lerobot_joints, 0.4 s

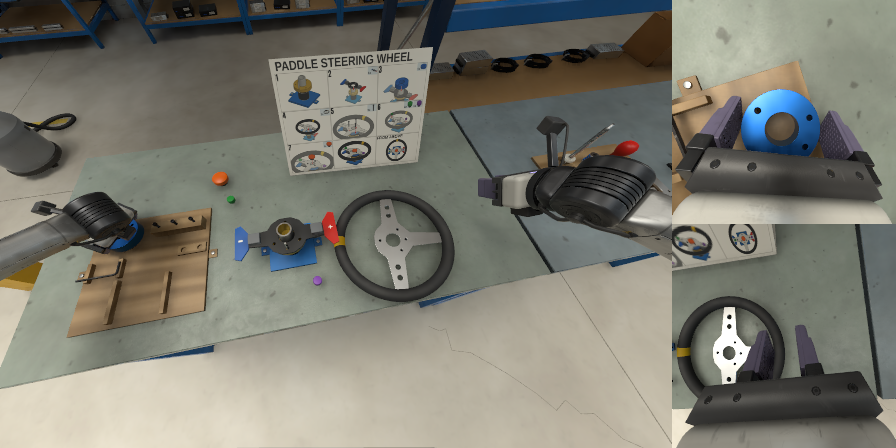R joints 90 74 -86 126 -115 63 45, 507 -330 181, 63 14 -77, 21 -98 0, 29. L joints 99 75 -121 102 -131 79 112, 475 583 31, 17 59 -79, 96 -29 -1, 94. Torso joints 293. Base. Head 0 63. Camera 223 0 564, 45 0 -89, 0 -100 0
{"right_j1.pos": 89.8, "right_j2.pos": 74.5, "right_j3.pos": -86.0, "right_j4.pos": 125.6, "right_j5.pos": -114.8, "right_j6.pos": 62.7, "right_j7.pos": 45.1, "right_grip.pos": 31, "left_j1.pos": 98.6, "left_j2.pos": 74.8, "left_j3.pos": -121.4, "left_j4.pos": 102.1, "left_j5.pos": -131.1, "left_j6.pos": 78.5, "left_j7.pos": 112.2, "left_grip.pos": 100, "t1.pos": 292.9, "forward.pos": 0.0, "left.pos": 0.0, "turn_left.pos": 0.0, "pan.pos": -0.1, "tilt.pos": 63.0}

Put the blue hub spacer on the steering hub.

{"right_j1.pos": 89.8, "right_j2.pos": 74.5, "right_j3.pos": -86.0, "right_j4.pos": 125.6, "right_j5.pos": -114.8, "right_j6.pos": 62.7, "right_j7.pos": 45.1, "right_grip.pos": 31, "left_j1.pos": 98.6, "left_j2.pos": 74.8, "left_j3.pos": -121.4, "left_j4.pos": 102.1, "left_j5.pos": -131.1, "left_j6.pos": 78.5, "left_j7.pos": 112.3, "left_grip.pos": 57, "t1.pos": 293.0, "forward.pos": 0.0, "left.pos": 0.0, "turn_left.pos": 0.0, "pan.pos": -0.1, "tilt.pos": 63.0}
